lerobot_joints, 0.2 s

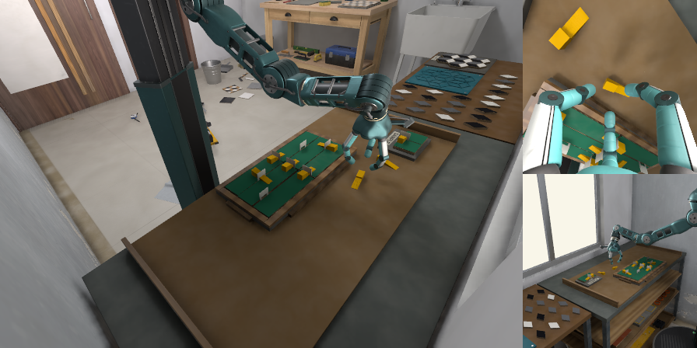R joints 25 52 50 41 -104 92, 604 -167 80, 0 0 -100, -29 -96 0, 51, tips 0 -34 153, 30 17 152, -29 17 152. Torso joints 636. Base. Camera 521 -842 563, -26 72 -64, 96 28 -7
{"j1.pos": 25.0, "j2.pos": 52.4, "j3.pos": 49.6, "j4.pos": 41.0, "j5.pos": -104.3, "j6.pos": 91.8, "grip.pos": 35, "thumb_x.pos": 0.0, "thumb_y.pos": -33.7, "thumb_z.pos": 152.6, "index_x.pos": 29.8, "index_y.pos": 17.2, "index_z.pos": 152.1, "middle_x.pos": -29.4, "middle_y.pos": 17.0, "middle_z.pos": 152.1, "t1.pos": 636.0, "forward.pos": 0.0, "left.pos": 0.0, "turn_left.pos": 0.0}

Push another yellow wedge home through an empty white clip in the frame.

{"j1.pos": 24.8, "j2.pos": 52.1, "j3.pos": 45.5, "j4.pos": 40.4, "j5.pos": -101.2, "j6.pos": 88.5, "grip.pos": 29, "thumb_x.pos": 0.0, "thumb_y.pos": -28.9, "thumb_z.pos": 152.6, "index_x.pos": 25.9, "index_y.pos": 15.2, "index_z.pos": 152.1, "middle_x.pos": -25.5, "middle_y.pos": 15.0, "middle_z.pos": 152.1, "t1.pos": 636.0, "forward.pos": 0.0, "left.pos": 0.0, "turn_left.pos": 0.0}
